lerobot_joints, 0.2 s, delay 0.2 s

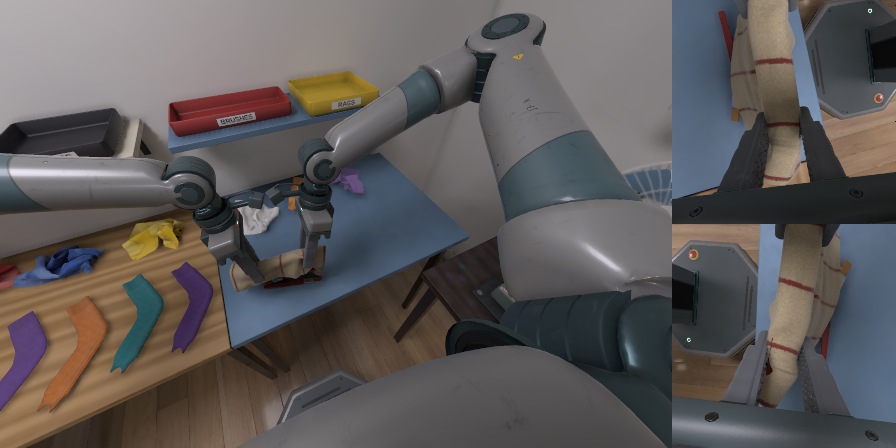R joints 108 33 -119 126 101 -53 -2, 442 -79 160, -12 24 -96, 99 -4 -14, 31. L joints 100 27 -107 120 101 -67 -3, 449 43 161, -15 -13 -98, -99 5 15, 31. Torso joints 709. Base. Head -23 49. Camera 128 -30 650, 60 -25 -76, -38 -92 0
{"right_j1.pos": 108.2, "right_j2.pos": 32.9, "right_j3.pos": -118.8, "right_j4.pos": 126.3, "right_j5.pos": 100.7, "right_j6.pos": -52.5, "right_j7.pos": -2.3, "right_grip.pos": 24, "left_j1.pos": 100.0, "left_j2.pos": 26.6, "left_j3.pos": -106.9, "left_j4.pos": 120.2, "left_j5.pos": 100.5, "left_j6.pos": -67.0, "left_j7.pos": -3.1, "left_grip.pos": 24, "t1.pos": 708.7, "forward.pos": 0.0, "left.pos": 0.0, "turn_left.pos": 0.0, "pan.pos": -22.6, "tilt.pos": 49.2}

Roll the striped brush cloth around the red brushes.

{"right_j1.pos": 108.8, "right_j2.pos": 33.2, "right_j3.pos": -118.4, "right_j4.pos": 130.0, "right_j5.pos": 100.9, "right_j6.pos": -52.3, "right_j7.pos": 1.0, "right_grip.pos": 21, "left_j1.pos": 100.8, "left_j2.pos": 27.0, "left_j3.pos": -106.8, "left_j4.pos": 124.0, "left_j5.pos": 101.6, "left_j6.pos": -66.3, "left_j7.pos": 0.3, "left_grip.pos": 22, "t1.pos": 710.4, "forward.pos": 0.2, "left.pos": 0.0, "turn_left.pos": 0.0, "pan.pos": -22.6, "tilt.pos": 49.2}
